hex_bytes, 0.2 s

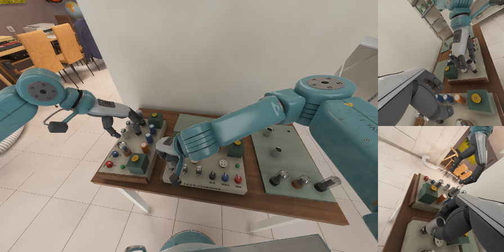R -69 415 226, 0 100 3, -78 -2 62, 23, tips 15 28 125, 21 66 125, 4 66 125. L -216 337 294, -1 100 0, -85 0 -53, 45, tips 15 -17 124, 21 -77 125, 4 -77 125. Base. Head -6 47. Camera 552, 0 73 69, 100 0 0

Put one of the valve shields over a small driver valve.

8017F88E2800800800E9E80080080080080080080080080080080080080080080088B800800800800800800800800800800800800800800
